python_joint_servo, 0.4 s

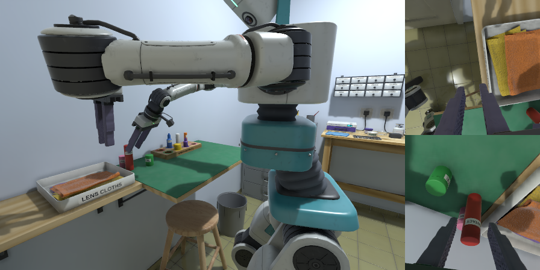R joints 93 18 -106 89 57 -66 82, 613 -50 108, 57 0 -82, -1 100 0, 53. L joints 86 38 -71 92 85 -103 -57, 514 193 203, 7 -2 -100, 94 -32 7, 25. Torso joints 327. Base. Camera 71 628 336, 31 -93 -21, -95 -31 -1
right.servo_j([1.617, 0.309, -1.855, 1.551, 0.999, -1.152, 1.433])
right.gripper.move(0.053)
left.servo_j([1.497, 0.661, -1.247, 1.598, 1.478, -1.790, -0.990])
left.gripper.move(0.025)
torso.move(0.327)
base.move(0.000, 0.000, 0.000)

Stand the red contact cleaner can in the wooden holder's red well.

right.servo_j([1.538, 0.258, -1.865, 1.384, 0.971, -1.064, 1.366])
